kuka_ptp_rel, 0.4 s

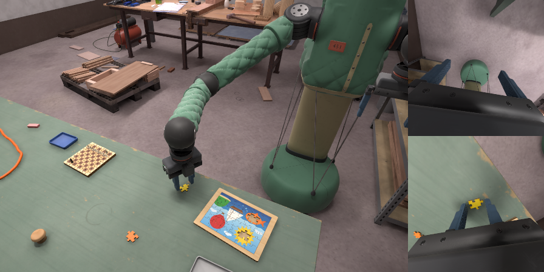R joints 61 34 -45 70 56 -105 143, 960 -371 25, 0 0 -100, -86 52 0, 41. L joints 82 42 -67 122 94 -108 79, 630 122 235, 0 0 -100, 0 -100 0, 110. Torso joints 605. Camera 1383 -83 637, -69 -35 -63, -45 89 0

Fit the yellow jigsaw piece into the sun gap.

R: PTP_REL {A1 -0.07, A2 -0.07, A3 -0.01, A4 -0.06, A5 -0.07, A6 0.09, A7 0.01}
